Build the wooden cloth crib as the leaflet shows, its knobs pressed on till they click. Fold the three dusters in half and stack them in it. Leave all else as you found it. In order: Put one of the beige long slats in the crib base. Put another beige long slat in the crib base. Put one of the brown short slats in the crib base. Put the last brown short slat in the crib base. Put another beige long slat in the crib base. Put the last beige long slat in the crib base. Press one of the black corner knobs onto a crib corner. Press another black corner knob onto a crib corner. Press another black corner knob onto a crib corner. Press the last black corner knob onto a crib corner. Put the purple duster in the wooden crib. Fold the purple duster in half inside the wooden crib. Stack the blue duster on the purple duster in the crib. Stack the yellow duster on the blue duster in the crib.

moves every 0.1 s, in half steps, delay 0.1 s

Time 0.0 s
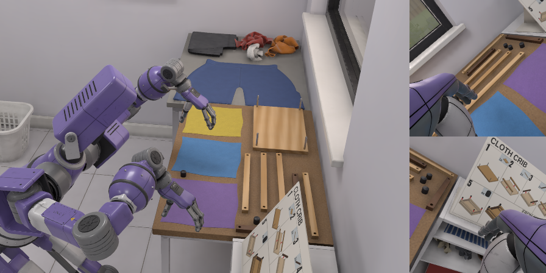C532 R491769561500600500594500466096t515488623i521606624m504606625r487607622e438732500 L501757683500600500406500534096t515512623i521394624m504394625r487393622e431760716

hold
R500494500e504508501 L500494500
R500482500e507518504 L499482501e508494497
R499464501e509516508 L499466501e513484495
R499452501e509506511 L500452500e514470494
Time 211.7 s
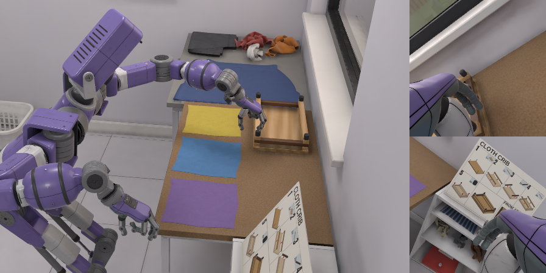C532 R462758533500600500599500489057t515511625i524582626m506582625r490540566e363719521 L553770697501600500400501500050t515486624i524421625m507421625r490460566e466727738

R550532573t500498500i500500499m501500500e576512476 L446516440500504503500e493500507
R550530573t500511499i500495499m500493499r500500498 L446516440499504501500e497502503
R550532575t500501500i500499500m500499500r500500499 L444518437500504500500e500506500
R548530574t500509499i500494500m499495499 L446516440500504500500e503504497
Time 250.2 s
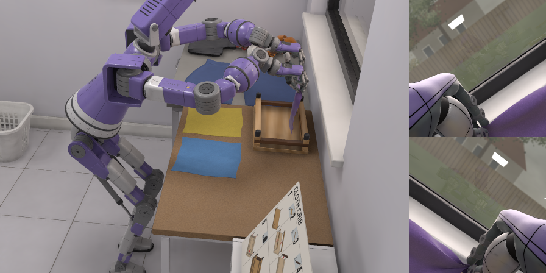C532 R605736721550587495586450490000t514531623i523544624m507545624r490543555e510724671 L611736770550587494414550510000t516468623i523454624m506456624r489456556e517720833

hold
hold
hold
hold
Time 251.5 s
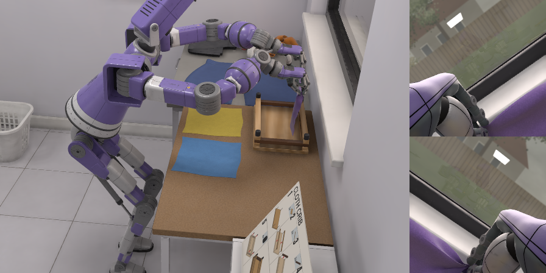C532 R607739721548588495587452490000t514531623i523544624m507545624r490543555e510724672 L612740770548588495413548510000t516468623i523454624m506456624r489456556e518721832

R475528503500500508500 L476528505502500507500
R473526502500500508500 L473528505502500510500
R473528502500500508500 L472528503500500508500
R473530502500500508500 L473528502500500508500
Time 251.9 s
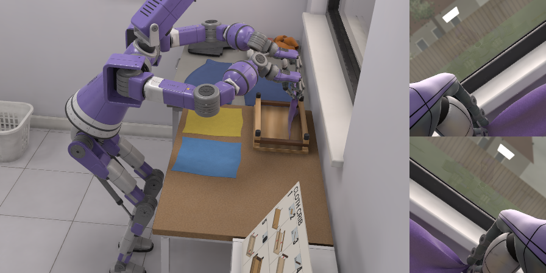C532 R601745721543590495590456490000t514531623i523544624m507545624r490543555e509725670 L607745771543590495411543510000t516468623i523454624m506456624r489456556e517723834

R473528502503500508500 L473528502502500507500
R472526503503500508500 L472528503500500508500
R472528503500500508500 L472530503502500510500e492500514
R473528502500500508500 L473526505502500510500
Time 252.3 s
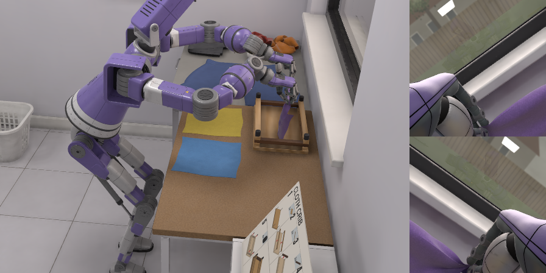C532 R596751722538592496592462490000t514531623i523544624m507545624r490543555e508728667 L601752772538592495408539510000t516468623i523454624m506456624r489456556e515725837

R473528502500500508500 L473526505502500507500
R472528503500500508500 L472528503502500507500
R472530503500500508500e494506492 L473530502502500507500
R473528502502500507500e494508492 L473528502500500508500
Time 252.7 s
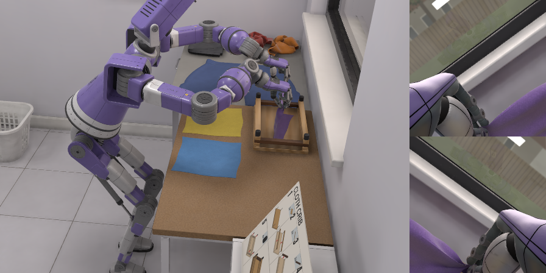C532 R590757723533594496594467490000t514531623i523544624m507545624r490543555e507731666 L595757772533594497406534511000t516468623i523454624m506456623r489456556e514726839

R473526502502500507500e496508493 L473528502500500508500
R472530503502500507500e496512493 L472530503500500508500
R473530505500500508500e496510493 L472530503502500507500
R473528502500500508500e494508492 L473528505502500507500
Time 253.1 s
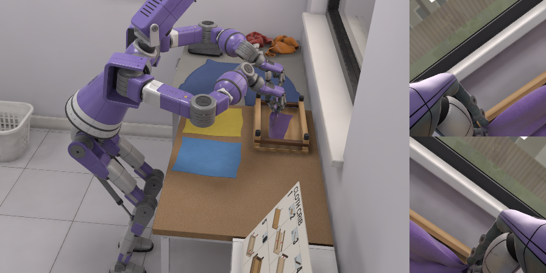C532 R584763723528596497595472489000t514531623i523544624m507545624r490543555e506733664 L590763773528596497405528511000t516468623i523454624m506456623r489456556e512728841

R473528502500500508500 L472530503502500507500
R475526503502500507500 L473526502502500507500
R476526505502500507500 L475526503502500507500
R479522502500500506500 L480520503500500506500
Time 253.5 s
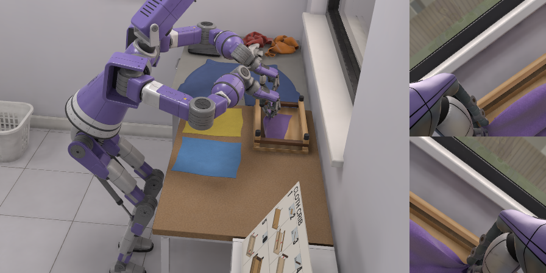C532 R578769724523597497597477489000t514531623i523544624m507545624r490543555e505735662 L584769774524597498404524511000t516468623i523454624m506456623r489456556e511729843

R484514502 L486516503
R490510502500500503500 L490510502500500503500
R494506500 L494506500
hold
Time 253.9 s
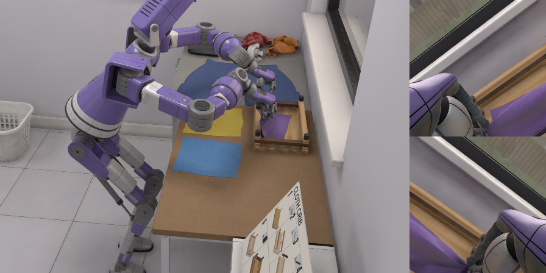C532 R575772724521598497597479489000t514531623i523544624m507545624r490543555e504736662 L581772774521598498403521511000t516468623i523454624m506456623r489456556e510731845

hold
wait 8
R503494500500500497500 L503496500
R508490500 L507490498499500499500
R514484500500500497500 L511480500498500496500
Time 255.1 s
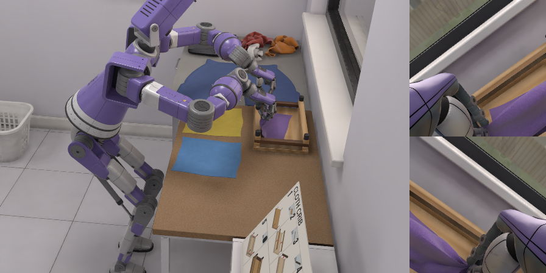C532 R575771724521598497597479489000t514531623i523544624m507545624r490543555e504736662 L581772774521598498403521511000t516468623i523454624m506456623r489456556e510731844

R518478498498500496500 L514476500500500494500
R521470498498500493500 L518468498500500494500
R525466497500500492500 L523462497500500494500
R531460497500500492500 L528454497498500493500e507480493
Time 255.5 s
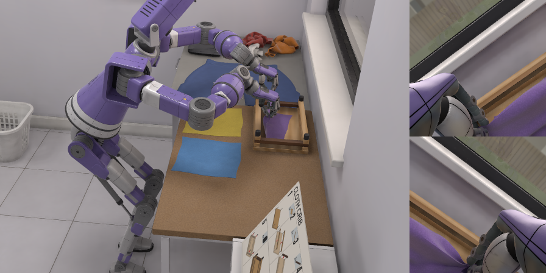C532 R579767724524597497596476489000t514531623i523544624m507545624r490543555e505735663 L584767774524597497404524511000t516468623i523454624m506456623r489456556e511729844

R535456495500500489500e507476507 L531452497498500490500e507478490
R538454495500500489500 L532450498498500490500
R541456495500500489500 L534448496498500490500
R542460496498500490500 L537452496498500490500
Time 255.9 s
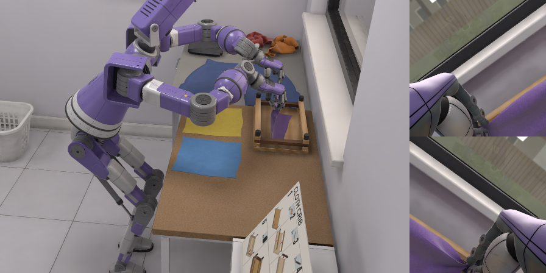C532 R586758723531595497594469489000t514531623i523544624m507545624r490543555e506731664 L590757773530595497405530511000t516468623i523454624m506456623r489456556e512725842

R545462496498500490500 L540456496500500489500
R548464496498500490500 L544458495500498489500
R551466496500500489500 L547460495498498490500
R552468495500500489500 L548464493498500490500
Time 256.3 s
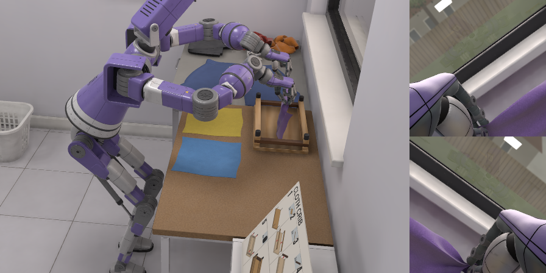C532 R595750722537593496592463489000t514531623i523544624m507545624r490543555e508728668 L598748772536593496407537510000t516468623i523454624m506456623r489456556e515723838

R549472495498500490500 L547466495498500490500
R547474495498500490500e509484522 L544468495498500490500e512486479
R541476498500500492500 L540472496500500492500
R534480496500500494500 L532478498500500492500
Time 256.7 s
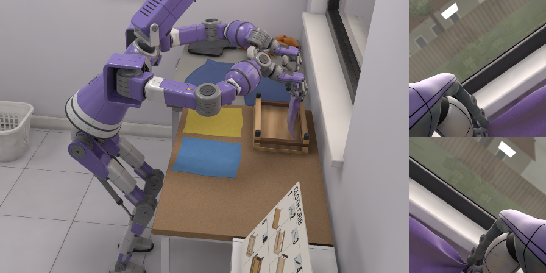C532 R606744721543590495590457490000t514531623i523544624m507545624r490543555e511725673 L608741771542591495410542510000t516468623i523454624m506456623r489456556e518721833

R528486497500500494500 L527482495
R523488497 L521486498498500496500
R516490498498500496500 L514488497498500496500
hold
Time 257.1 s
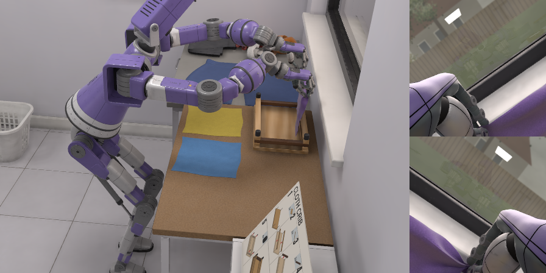C532 R612741720546589495588454490000t514531623i523544624m507545624r490543555e512724676 L614737770546589495412546510000t516468623i523454624m506456624r489456556e519720829

L503498500
R500500500
hold
hold
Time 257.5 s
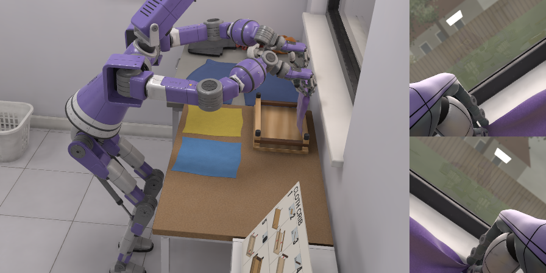C532 R613740720547588494587453490000t514531623i523544624m507545624r490543555e512724677 L615736770547588495412547509000t516468623i523454624m506456624r489456556e520720829

hold
hold
hold
hold
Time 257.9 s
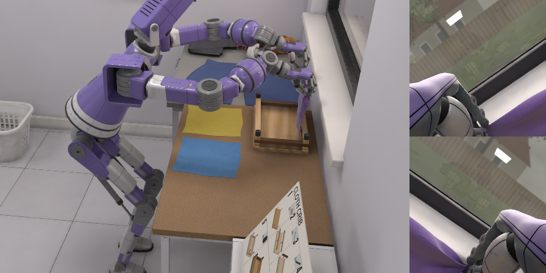C532 R613740720547588494587453490000t514531623i523544624m507545624r490543555e512724677 L615736770547588495412547509000t516468623i523454624m506456624r489456556e520720829

hold
hold
hold
hold
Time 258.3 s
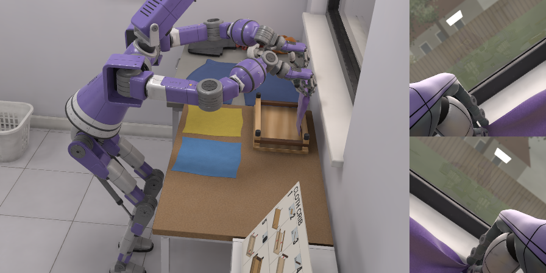C532 R613740720547588494587453490000t514531623i523544624m507545624r490543555e512724677 L615736770547588495412547509000t516468623i523454624m506456624r489456556e519720829

hold
hold
hold
hold
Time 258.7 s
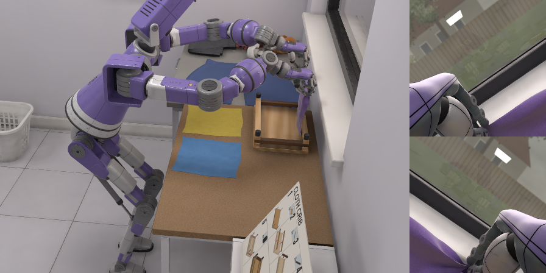C532 R613740720547588494587453490000t514531623i523544624m507545624r490543555e512724677 L615736770547588495412547509000t516468623i523454624m506456624r489456556e519720829

R500504500 L499504501
R500510500501500501500 L497510500501500501500
R499518499 L497518500
R499524499500500503500 L499524499501502501500
R496530499500500503500 L494528500500502503500
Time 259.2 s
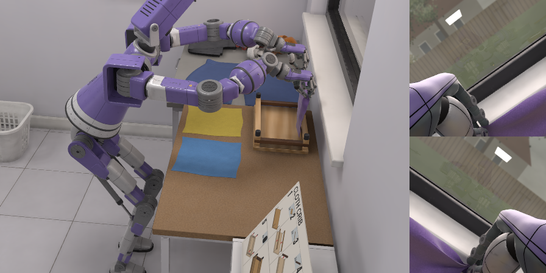C532 R613743720547588495588453490000t514531623i523544624m507545624r490543555e512725677 L615738770546589495412547510000t516468623i523454624m506456624r489456556e519720829

R493532502502500504500 L490530502502500504500
R486532500502500504500 L484528502500500506500
R480528500500500506500 L479528502500500506500
R476528502500500506500 L477526503502500507500
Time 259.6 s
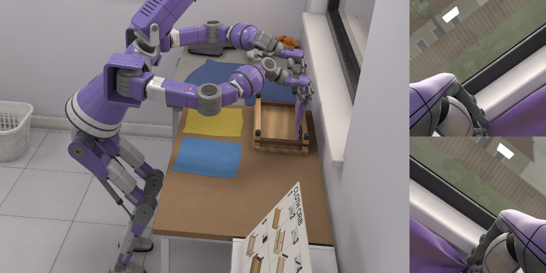C532 R611749720544590495589456490000t514531623i523544624m507545624r490543555e512728676 L613744770544590495411544511000t516468623i523454624m506456623r489456556e519723830

R475526503502500507500e495504485 L475526503502500507500e492500514
R473526502500500508500 L475524503502500507500
R473524502500500508500 L475524503502500507500
R475524503502498507500 L475526503500500508500
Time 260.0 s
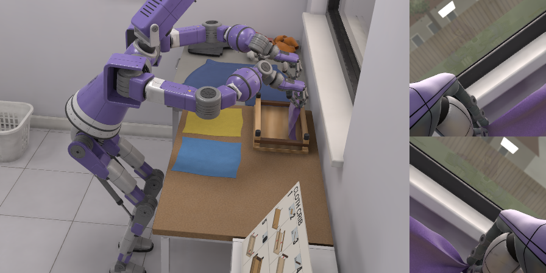C532 R606754721539592496591460490000t514531623i523544624m507545624r490543555e511729673 L607749771540592496409540511000t516468623i523454624m506456623r489456556e517724833

R476526502502500507500 L475526503499500507500
R477524500500500506500 L477520503500500506500
R480518503500500506500 L483516503502500504500
R484512502 L487514502502500504500
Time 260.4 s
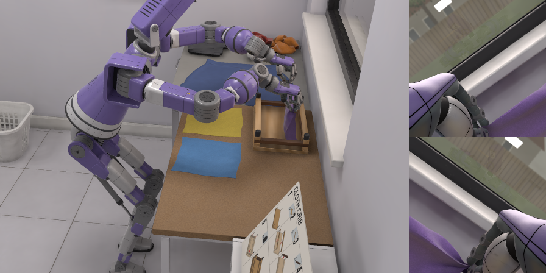C532 R601759721536593496593464490000t514531623i523544624m507545624r490543555e509732670 L602754772536593496407536511000t516468623i523454624m506456623r489456556e516725836

R492510500500500503500 L490510502
R496506499 L494506500500500503500
hold
L500500500
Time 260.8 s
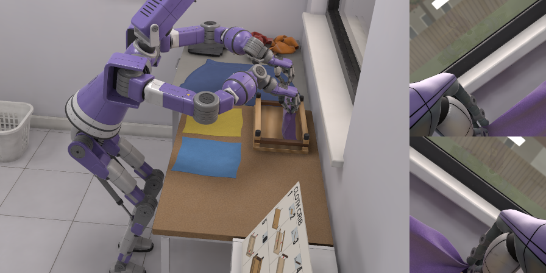C532 R599761721534594496593466490000t514531623i523544624m507545624r490543555e509733669 L601756772534594496407534511000t516468623i523454624m506456623r489456556e515726837

R500500500
hold
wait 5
R496504502 L497504500
R493508502500500503500 L493508502
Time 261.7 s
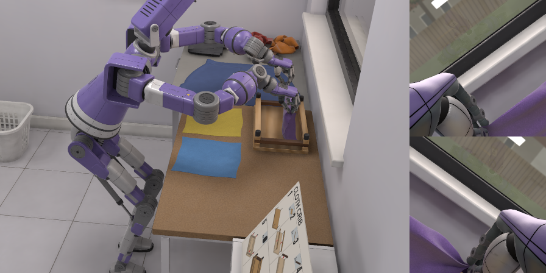C532 R599761721534594496593466489000t514531623i523544624m507545624r490543555e509733669 L601756772533594496406534511000t516468623i523454624m506456623r489456556e516726837

R489512500 L487512502500500503500
R484516502502500504500 L484514502
R479522502502500504500 L480520503502500504500
R476524502500500506500 L477524503500500506500
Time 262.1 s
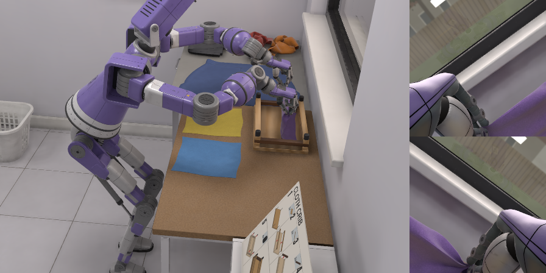C532 R597763722532595497594468489000t514531623i523544624m507545624r490543555e508734668 L598758772532595496406533511000t516468623i523454624m506456623r489456556e515727838

R473526502500500506500 L476526502500500506500
R473526502500500506500e493502487 L475526503500500506500
R475526503500500506500e493502487 L475526503500500506500
R475524503500500506500e494508492 L475526503500500506500
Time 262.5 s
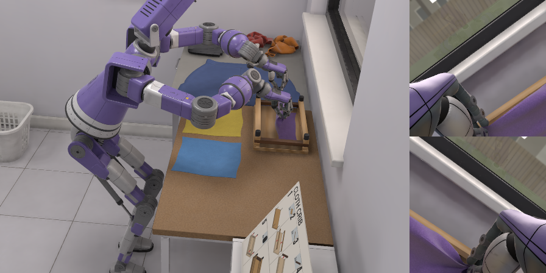C532 R591769722529596497595471489000t514531623i523544624m507545624r490543555e507736666 L593763773529596497405529511000t516468623i523454624m506456623r489456556e513729840

R473528502502500507500 L475528503502500507500
R475524501500500506500 L476524502
R475526503500500506500 L476526502500500506500e493500510
R475526503500500506500 L476526502500500506500
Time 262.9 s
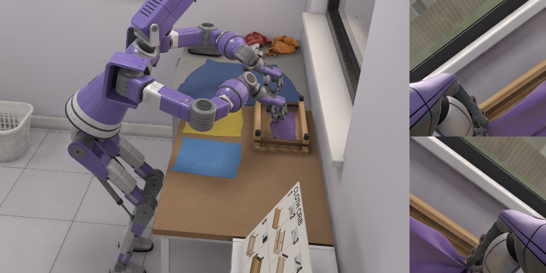C532 R586774723525597497596475489000t514531623i523544624m507545624r490543555e506738665 L588768773525597497404526511000t516468623i523454624m506456623r489456556e512731842

R477524503500500506500 L477522503500500506500
R482518502500500506500 L482518502502500504500
R486516500 L487514502502500504500
R489510500500500503500 L490510502
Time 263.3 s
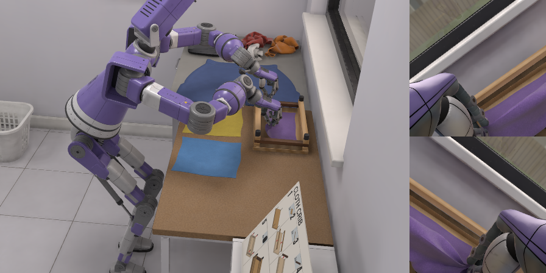C532 R581778724522598498597478489000t514531623i523544624m507545624r490543555e505740664 L583773774522597497403522511000t516468623i523454624m506456623r489456556e511731844

R494506500
L497502500
hold
hold
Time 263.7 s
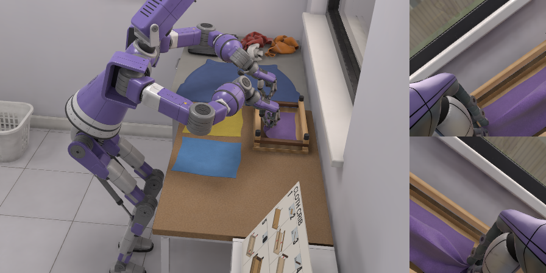C532 R580780724520598498597479489000t514531623i523544624m507545624r490543555e504741663 L582775774521598498403521511000t516468623i523454624m506456623r489456556e510732844

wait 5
R503500500 L506502500
R506502500501500501500 L510504501500500503500
R511506500500500503500 L514508500
R514508500502500504500 L518510498499500504500
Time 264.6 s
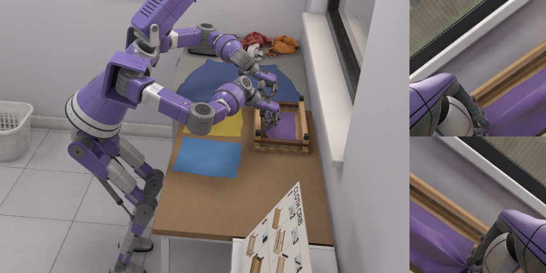C532 R580780724520598498597480489000t514531623i523544624m507545624r490543555e504741664 L583775774520598498403520511000t516468623i523454624m506456623r489456556e511732844

R517510500500500506500 L523514500500500506500
R520510502500500506500 L528516499502500507500
R521510501500500506500 L531516499502500507500
R521510501502500507500 L531518499502500507500
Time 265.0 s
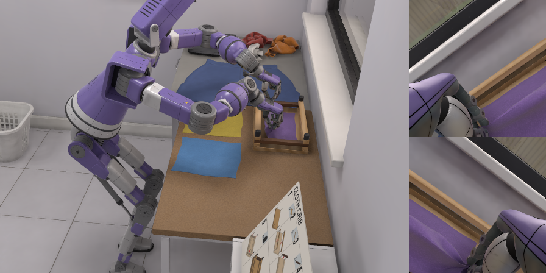C532 R583782724516599498598483489000t514531623i523544624m507545624r490543555e506741666 L587778774517599498402517511000t516468623i523454624m506456623r489456556e513732841

R521512501502500507500e509492517 L530518498500500506500
R521512501502500507500 L530518498500500506500
R520512500500500506500 L528518499500500506500
R518516501502500507500 L525522499500500508500
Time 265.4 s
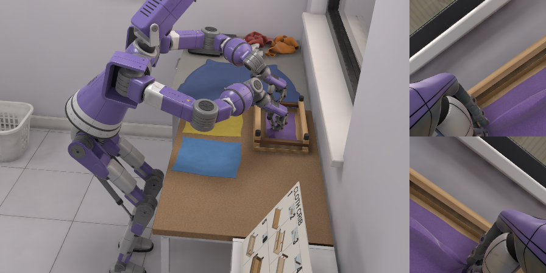C532 R588784724511599499599488488000t514531623i523544624m507545624r490543555e508740670 L593781774512599498401512511000t516468623i523454624m506456623r489456556e515733836

R518516501502500507500 L525522499500500508500
R518516501502500507500 L525524499502500507500
R518516501500500506500 L525524499502500507500
R518516501502500507500 L523524500502500507500
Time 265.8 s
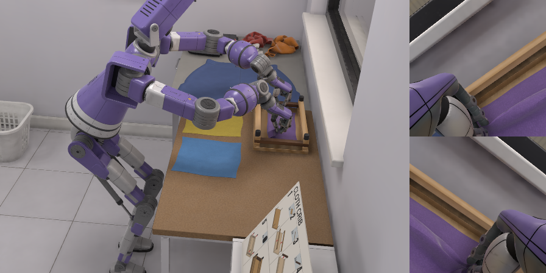C532 R591787724506600500599494488000t514531624i522544624m507545624r490543555e509741674 L599786773506600499401506511000t516468623i523454624m506457623r489456556e518735831

R516514501502500507500 L521520498500500506500
R513510501500500506500 L517516500502500504500
R508508500 L514512500500500503500
R507506501500500503500 L510510501500500503500
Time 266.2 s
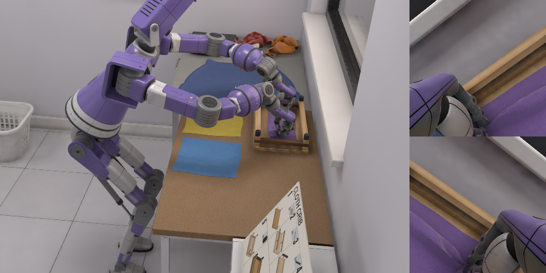C532 R594790724501600500599499488000t514531624i522544624m507545624r490543555e511741678 L603790773501600500401501511000t516468623i523454624m506457623r489456556e520736825

L506506500
R503500500
hold
hold
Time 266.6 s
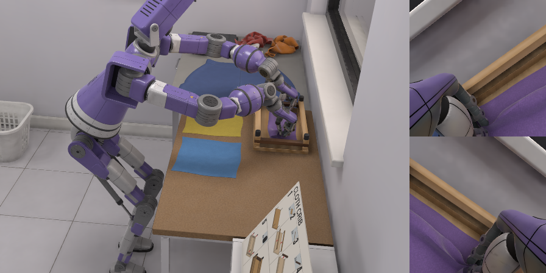C532 R595791724500600500599500489000t514531624i522544624m507545624r490543555e511741680 L604791773500600500401500512000t516468623i523454624m506457623r489456556e521737823

hold
R501502499 L501502501t501488497
R503504500t502509498i500502500m499502499r500499503 L504504501t500492498i500499500m500497500r500501502
R506504500t501501500i502514502m501514501r500499505 L507504498t499500500i501488502m501485502r501503506
R506502500t501496501i501520502m500520501r500498510 L507502498t499506501i502481502m500480502r500502506
